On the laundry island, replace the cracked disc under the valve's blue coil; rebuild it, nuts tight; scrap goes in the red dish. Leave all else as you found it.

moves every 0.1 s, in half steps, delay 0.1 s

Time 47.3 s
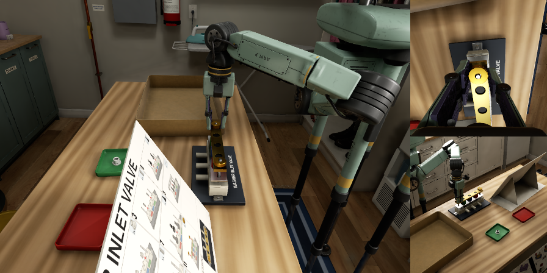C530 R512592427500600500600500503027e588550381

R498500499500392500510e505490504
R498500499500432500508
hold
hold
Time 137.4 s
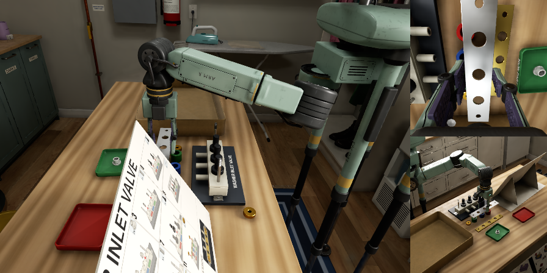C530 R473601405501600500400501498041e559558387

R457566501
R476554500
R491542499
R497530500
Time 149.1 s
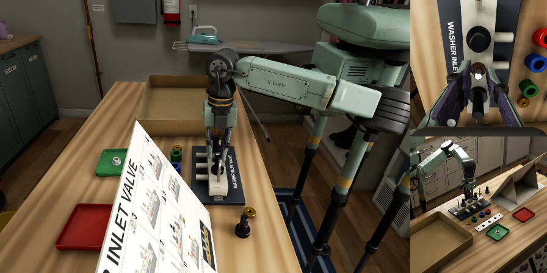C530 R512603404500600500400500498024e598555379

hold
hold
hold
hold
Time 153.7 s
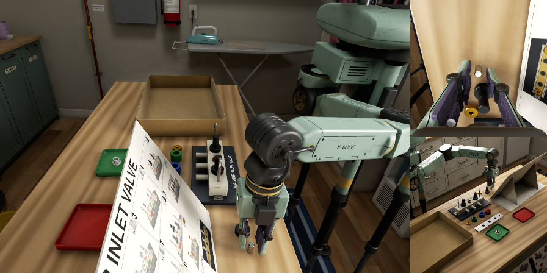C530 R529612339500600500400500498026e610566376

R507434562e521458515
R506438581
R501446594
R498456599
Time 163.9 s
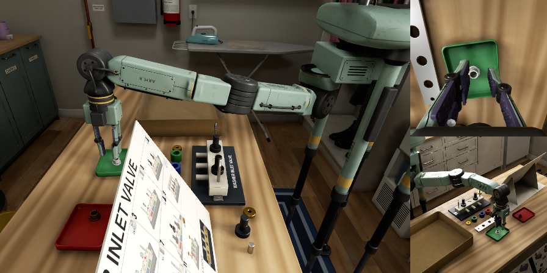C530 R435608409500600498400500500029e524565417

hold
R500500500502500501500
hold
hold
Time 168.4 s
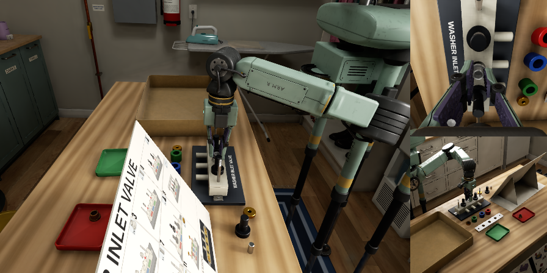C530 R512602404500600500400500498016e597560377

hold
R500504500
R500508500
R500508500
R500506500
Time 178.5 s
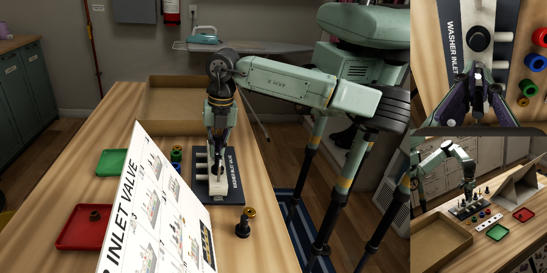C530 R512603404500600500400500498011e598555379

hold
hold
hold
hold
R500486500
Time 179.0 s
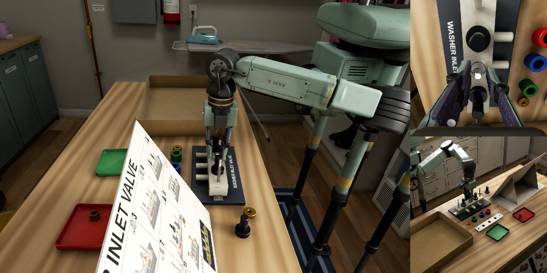C530 R512603404500600500400500498024e598555379

R500468500500500500506
R507452493
R519446484
R535452466
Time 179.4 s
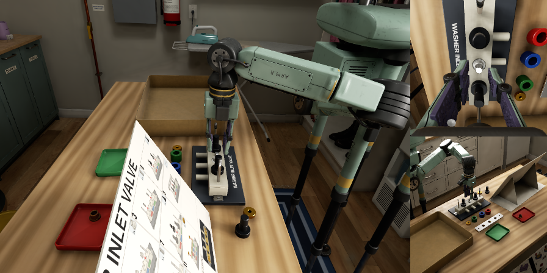C530 R513596403500600500400500498030e598552380

R547462445
R549478425
R543494413
R533506403
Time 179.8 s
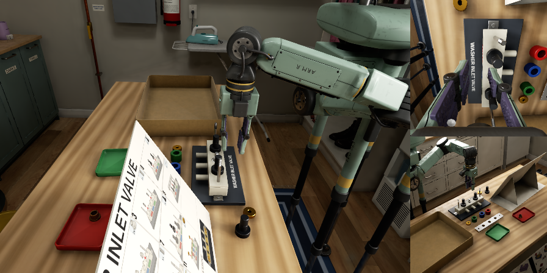C530 R521589393499600500400499498030e608552380

R522516400e522518496
R510526401e506518495
R500534404e496522492
R495540408
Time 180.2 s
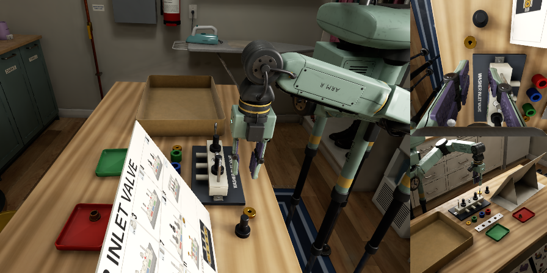C530 R527593370500600501400500498030e613557379

R493544414
R495540432e491510496
R498534454e496490502
R500520476e502486504
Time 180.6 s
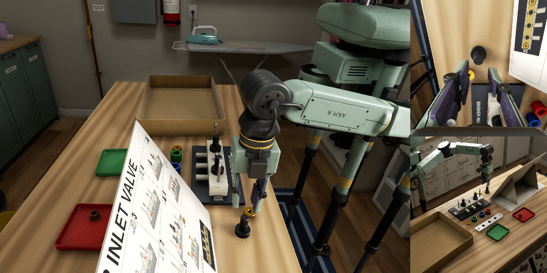C530 R526600355500600501400500498030e611561377

hold
hold
hold
hold
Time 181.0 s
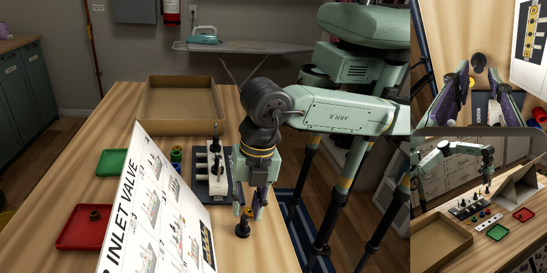C530 R526603352500600500400500498030e611559378

R498528499
R498552499
R500552500
R499530502
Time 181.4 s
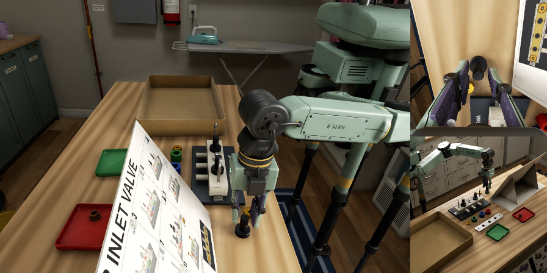C530 R526608351500600500400500498030e611562377

R500514500
hold
hold
R500500503500500500480
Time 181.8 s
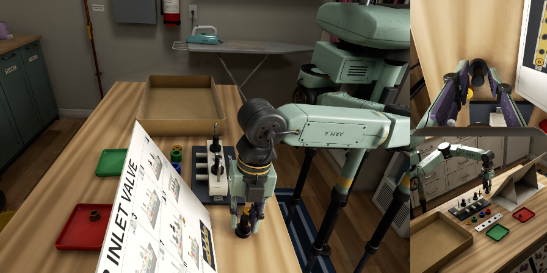C530 R526613351500600500400500498030e612564377

hold
R500500500
hold
hold
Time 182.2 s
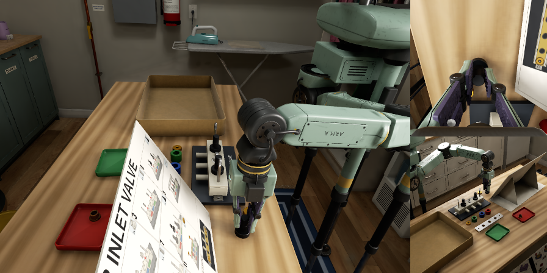C530 R526613352500600500400500498017e612564377

hold
hold
hold
R500490500
R500476503
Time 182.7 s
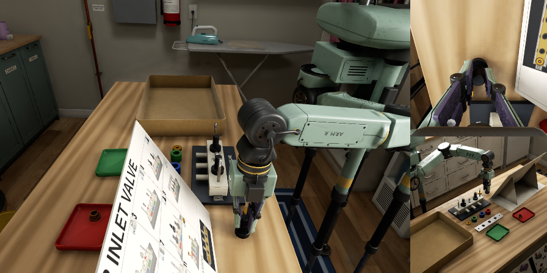C530 R526613352500600500400500498016e612564377

R504456518
R509438536
R511430560
R510430579
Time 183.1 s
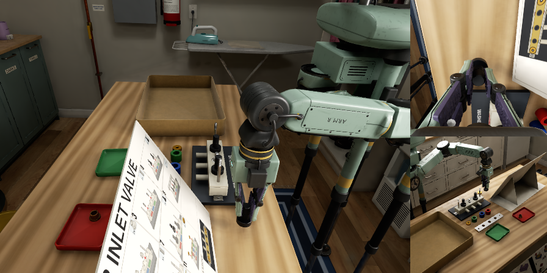C530 R527604355500600500400500498016e613560378

R502434593
R495440600
R482446603e480472508
R472454603e463486500
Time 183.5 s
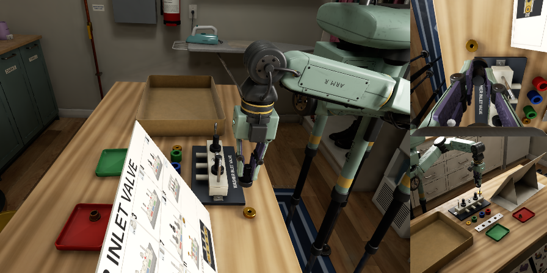C530 R527590374500600499400500498016e615552381

R459468601e441500492
R451484595e435498495
R449508581
R454530563
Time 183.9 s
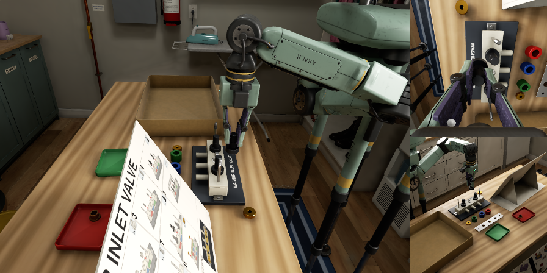C530 R521583392500600499400500498016e604549381

R468544538
R483544517
R494528505
hold
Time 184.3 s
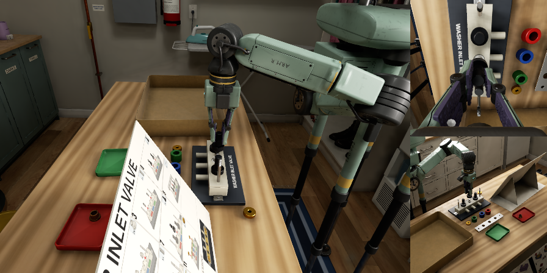C530 R513591404500600500400500498016e597551380

hold
R500500500
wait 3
R500502500
R500506500
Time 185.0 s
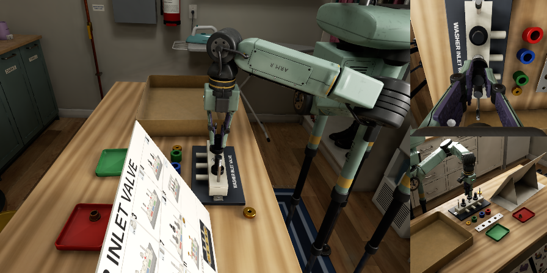C530 R512592404500600500400500498016e597551380

R500508500
R500508500
R500506500
R500506500
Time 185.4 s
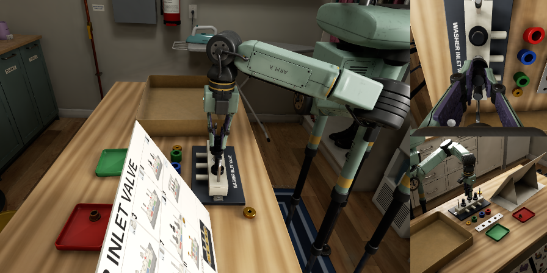C530 R512594404500600500400500498016e597552380

R500506500
R500508500
R500510500
R500512500
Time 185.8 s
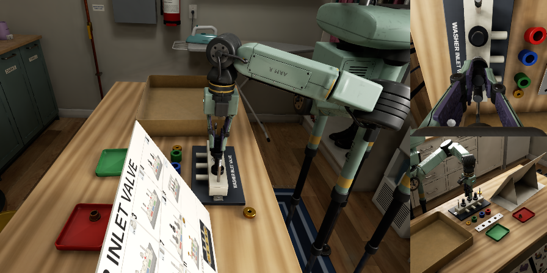C530 R512595404500600500400500498016e597553379

R500512500
R500512500
R500510500
R500510500
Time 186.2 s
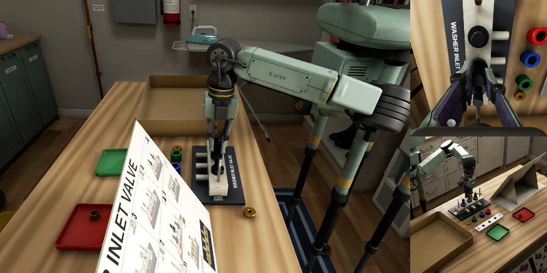C530 R512598404500600500400500498016e597554379

R500510500
R500512500
R500508500
R500504500
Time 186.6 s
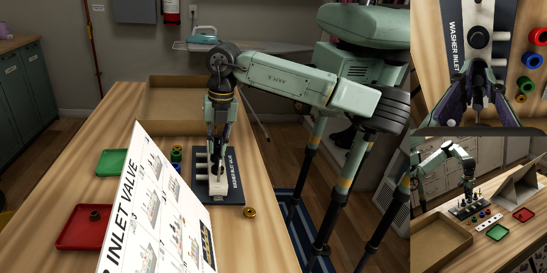C530 R512600404500600500400500498016e597555379

hold
hold
R500500500500500500513
hold
hold
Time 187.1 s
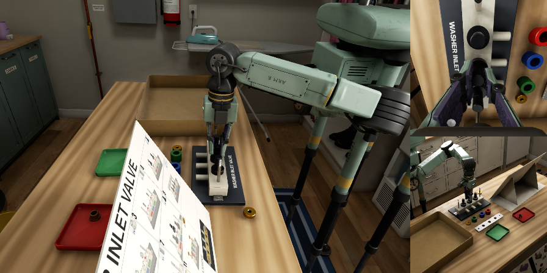C530 R512600404500600500400500498016e597555378

hold
hold
hold
R500484500
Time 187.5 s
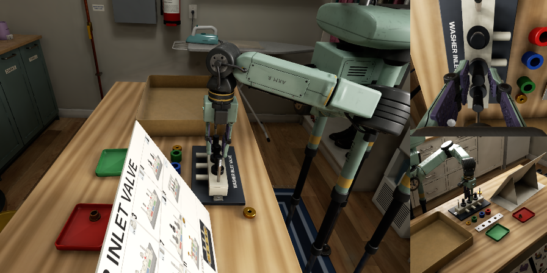C530 R512600404500600500400500498030e597555378

R500454500
R489440502500500500523
R469452502
R442476502
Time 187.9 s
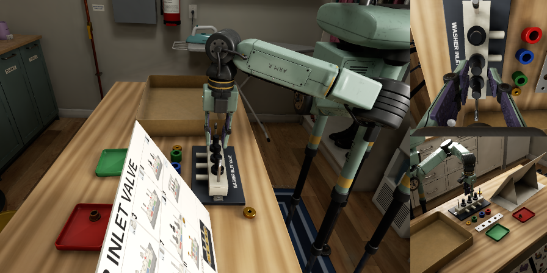C530 R511591404500600500400500498033e596552380

R413496501
R396514504
R392530503
R394542503
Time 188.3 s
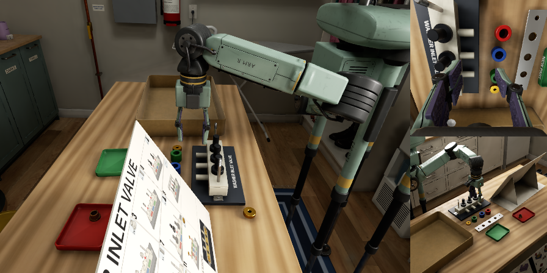C530 R492591405501600500400501498053e580550382

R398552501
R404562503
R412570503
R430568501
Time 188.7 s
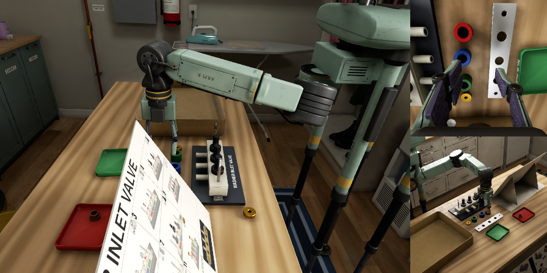C530 R474601405501600501400501498053e560556387

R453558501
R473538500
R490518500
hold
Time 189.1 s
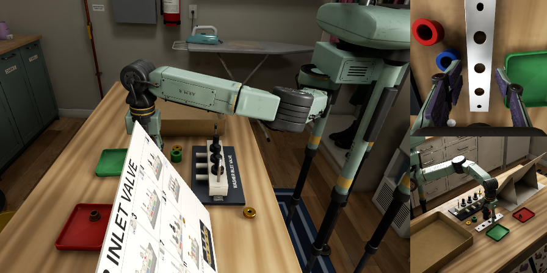C530 R463612405501600500400501498053e551562390

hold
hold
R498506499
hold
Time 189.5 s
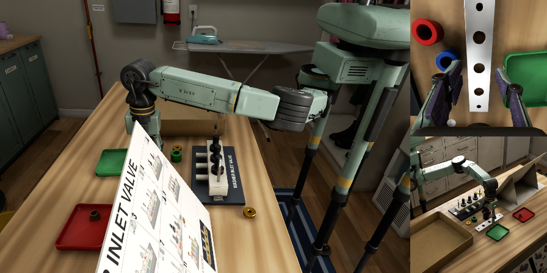C530 R463612405501600500400501498053e551562390

hold
hold
R498498499
R499490502502500501497
R501488513
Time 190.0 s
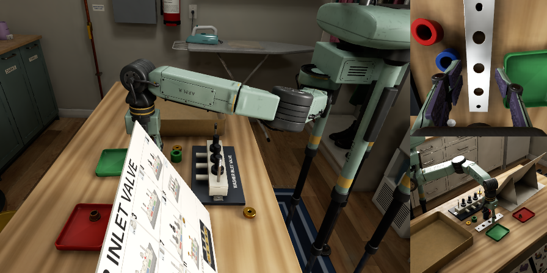C530 R462612405501600500400501498053e551562391

R501494526
R499500529
R500500524
R501500516
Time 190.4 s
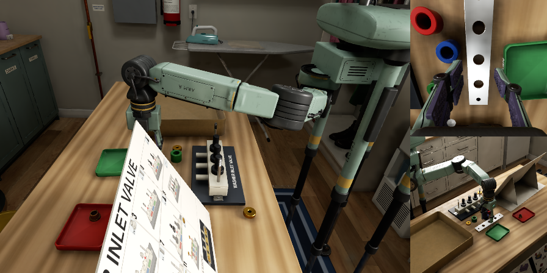C530 R462610409500600500400500498050e550561391

hold
hold
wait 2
R500502500
R499506502
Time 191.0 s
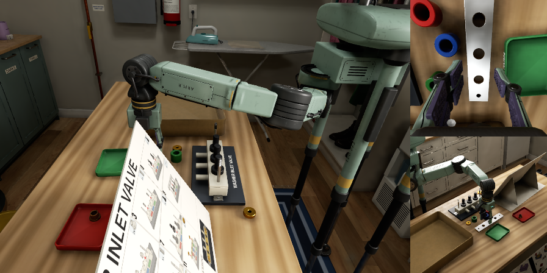C530 R462610411500600500400500498050e550561391

R499510504
R500512503
R500512500
R500512500
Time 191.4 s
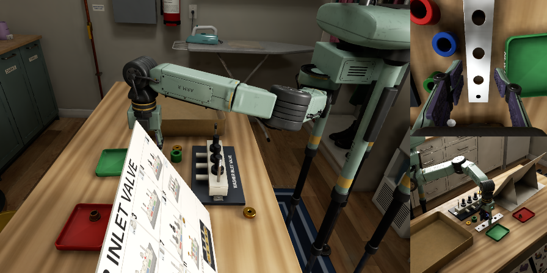C530 R462612412500600500400500498050e550562391

R500512500
R500512500
R500512500
R500512500
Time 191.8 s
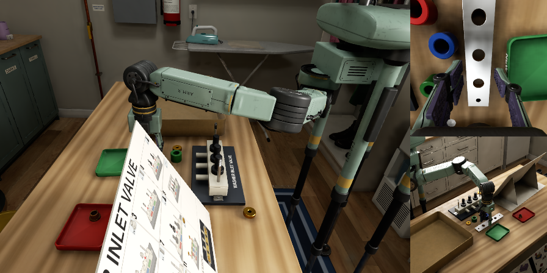C530 R462615412500600500400500498050e550563391

R500512500
R500510500
R500510500
hold
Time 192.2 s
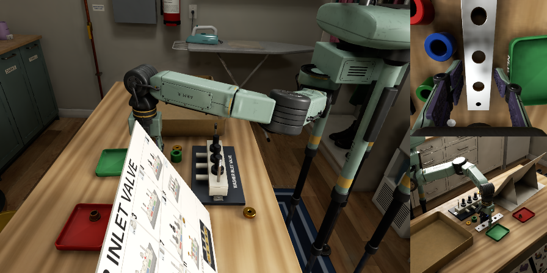C530 R462617412500600500400500498050e550564390

hold
R500500500500500500486
hold
hold
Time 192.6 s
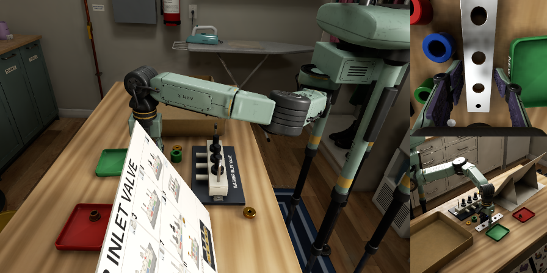C530 R462618412500600500400500498050e550564390

hold
hold
hold
R500500500500500500494
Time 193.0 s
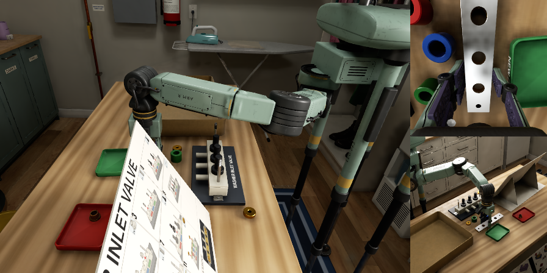C530 R462618412500600500400500498041e550564390

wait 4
R500484500
R500470500
R500464500
R503468500
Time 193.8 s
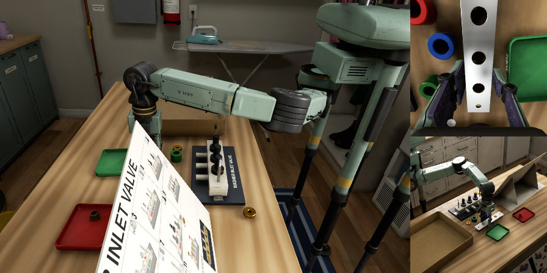C530 R462615412500600501400500498041e550563391

R514456501
R530438499
R556430498e545456488
R576432498498500499500
